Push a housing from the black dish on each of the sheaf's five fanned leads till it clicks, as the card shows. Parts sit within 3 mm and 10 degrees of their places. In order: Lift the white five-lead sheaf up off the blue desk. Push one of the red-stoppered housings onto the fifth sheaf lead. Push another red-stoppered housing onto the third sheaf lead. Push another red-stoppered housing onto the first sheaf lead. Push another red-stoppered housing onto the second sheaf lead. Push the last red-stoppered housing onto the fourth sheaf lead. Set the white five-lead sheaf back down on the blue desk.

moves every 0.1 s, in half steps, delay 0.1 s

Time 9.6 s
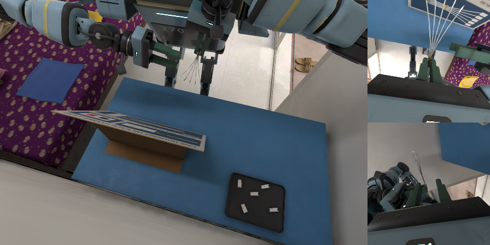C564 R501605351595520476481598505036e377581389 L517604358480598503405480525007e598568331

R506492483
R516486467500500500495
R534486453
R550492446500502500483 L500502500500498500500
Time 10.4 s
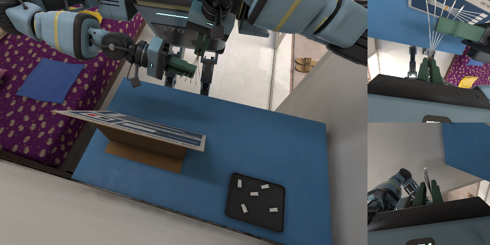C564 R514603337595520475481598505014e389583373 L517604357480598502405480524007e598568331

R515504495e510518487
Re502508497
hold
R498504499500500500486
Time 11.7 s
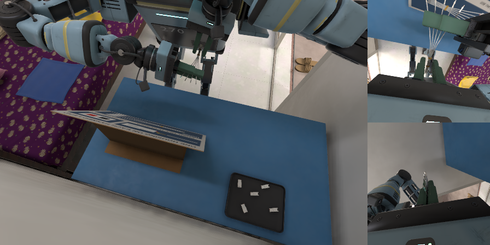C564 R519604335595520475481598504001e392588369 L517604358480598502405480524018e598568331

L501494498
L503482499
L511476490500496500500
L522478472501490498500
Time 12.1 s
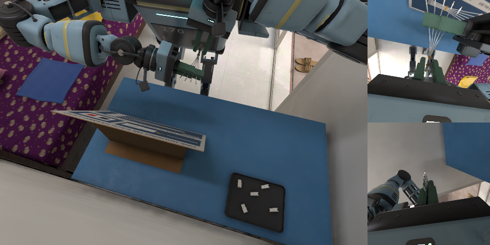C564 R519604335595520475481598505001e392588369 L518602357480598502405480524018e598567331

L539486449505476496500
L555494426508456495500
L565504413509444494500e564520526
L566510412509440494500e554516527
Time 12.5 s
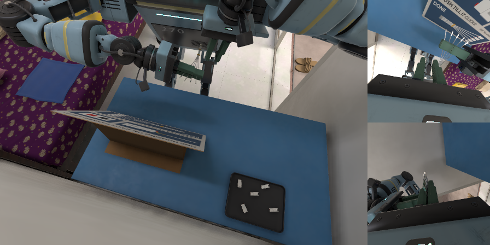C564 R519604335595520475481598505001e392588369 L528599344483598502402483499018e607569334

L565516411509438494500e546518524
L565520411507438493500
L566524412505438491500
L566528412505438491500
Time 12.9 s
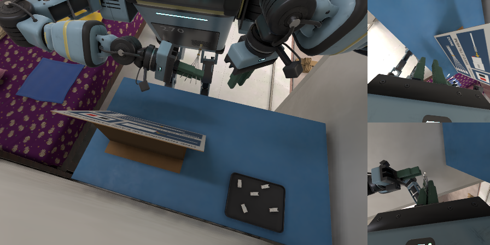C564 R519604335595520475481598505001e392588369 L542603324487599502412489453018e618574339

L564534412505438491500
L563540414504438493500
L563546414503438492500
L562550416503440492500e508516503
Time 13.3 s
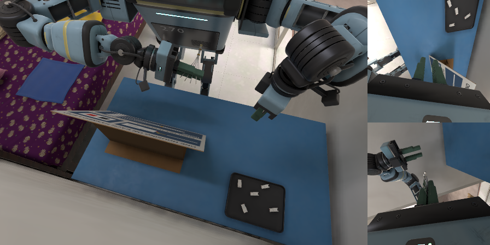C564 R519604335595520475481598505001e392588369 L556611305492600502443497418018e623579342

L559556419501442494500e504514500
L557564423499444494500e499516494
L554574425499448494500
L549582429499452494500
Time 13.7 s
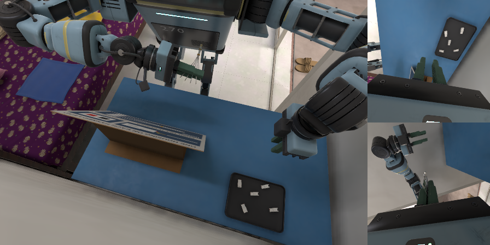C564 R519604335595520475481598505001e392588369 L569624288496600501483500401018e624583341

L543592438499460494500
L535600447498468496500
L528604459498476496500
L519608469497484498500e490536489
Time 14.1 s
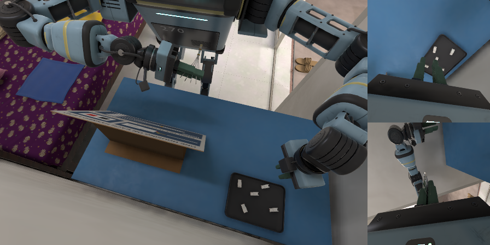C564 R519604335595520475481598505001e392588369 L578645275499600501512501401018e622590339

L510594480498492499500e489528491
L504570490498498499500
L498542496
L498518499
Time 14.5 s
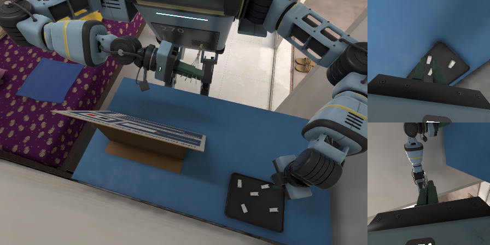C564 R519604335595520475481598505001e392588369 L581663272500600500518500402018e620597337

L500502500
L500500500
hold
L490502496
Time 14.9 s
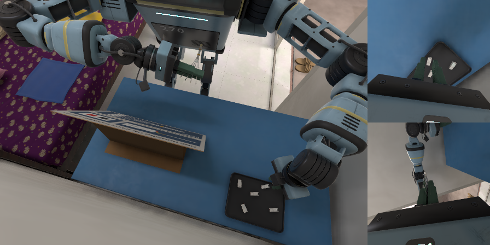C564 R519604335595520475481598505001e392588369 L581664272500600500518500402018e620598337

L473506490
L465516485
L466534486
L477540491
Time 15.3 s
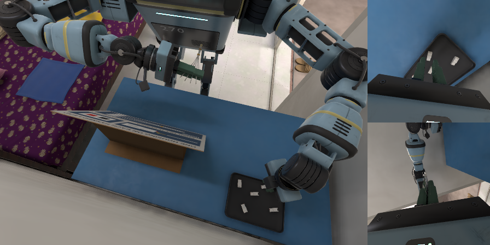C564 R519604335595520475481598505001e392588369 L575667270500600500518500402018e616599334

L490532496
L497518498
L500506500
hold
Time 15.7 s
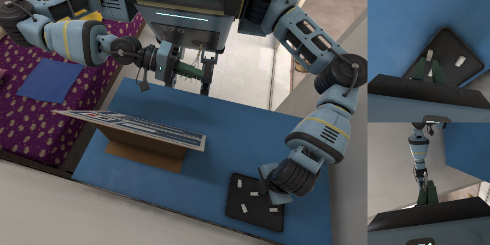C564 R519604335595520475481598505001e392588369 L573673269500600500518500402018e613602332

hold
L500500500500500500482
hold
hold
hold
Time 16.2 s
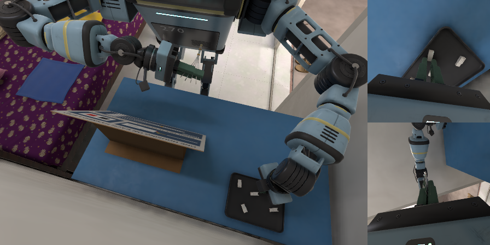C564 R519604335595520475481598505001e392588369 L573673269500600500518500402010e613602332

L500500496
L500496486
L498498480
L497502479
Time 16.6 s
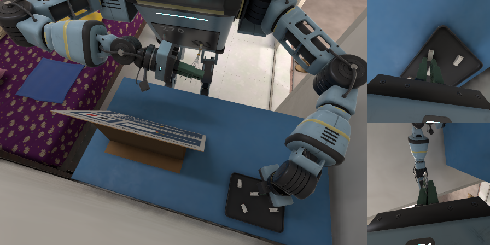C564 R519604335595520475481598505001e392588369 L573672267500600500518500402010e612602332

L498504485
hold
L500500500500500500510
L502500501500500500505
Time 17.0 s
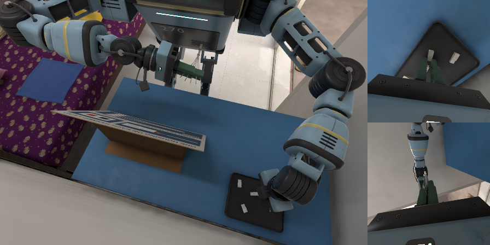C564 R519604335595520475481598505001e392588369 L573673264500600500518500402011e609603330

hold
hold
L508500503
L525500506e516492508
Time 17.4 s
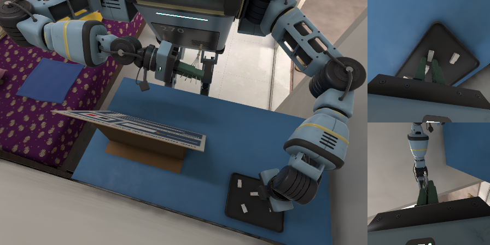C564 R519604335595520475481598505001e392588369 L573673264500600500518500402015e609603330

L535500508
L532500508
L523500505
hold
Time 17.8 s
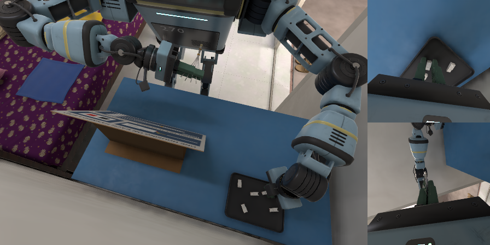C564 R519604335595520475481598505001e392588369 L579673266500600500518500402015e613602332

hold
L499500502500500500485
hold
hold
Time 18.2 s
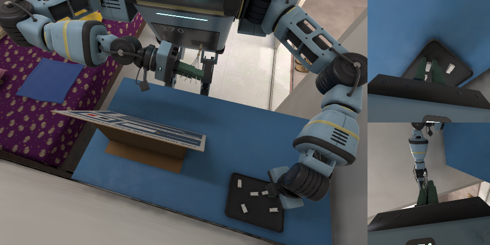C564 R519604335595520475481598505001e392588369 L580673266500600500518500402011e614602333

hold
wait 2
L499478502
L495450504500502500500
L484420511499508502500
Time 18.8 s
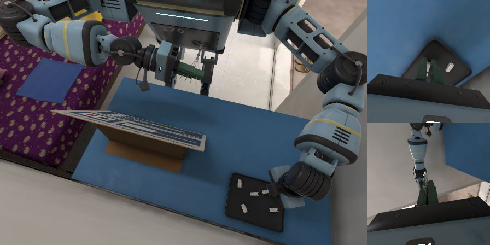C564 R519604335595520475481598505001e392588369 L580671266500600500518500402010e614601333

L470400522501518503500e512458507
L458396533502532504500e507454504
L443400542502544504500e502456504
L436408550501554506500
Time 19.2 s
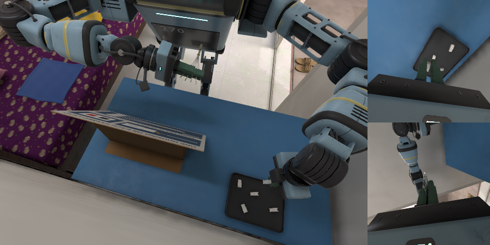C564 R519604335595520475481598505001e392588369 L572648272498600500499500400010e617593335

L431416551500562507500
L429426555499566509500
L424430559499568509500
L422436562498570511500
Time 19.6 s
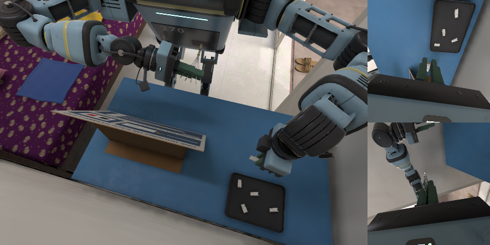C564 R519604335595520475481598505001e392588369 L557630284492600501453497412010e617586335

L422440562496570510500e483474494
L421444564495568511500
L418446567494568510500
L418450572494564510500
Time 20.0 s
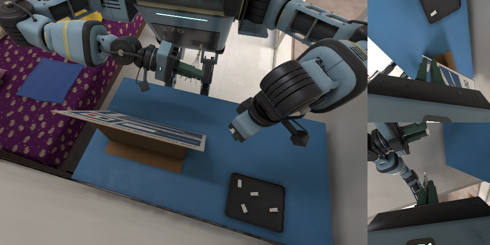C564 R519604335595520475481598504001e392588369 L540616298486599503415489448010e613581334

L419454574494558510500
L429462569496542507500e467476489
L443472561498526503500
L463486545499512502500
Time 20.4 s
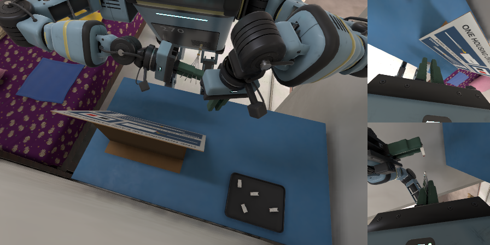C564 R519604335595520475481598505001e392588369 L524607314482598504403482484010e605577331

L482494529
L494498513
hold
hold
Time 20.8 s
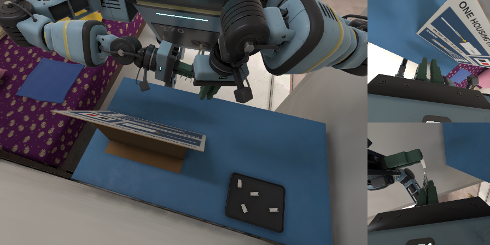C564 R519604335595520475481598505001e392588369 L520606319481598505403482487010e602574330

L499502502
L497502508
L497500512
L498498515
L499498513
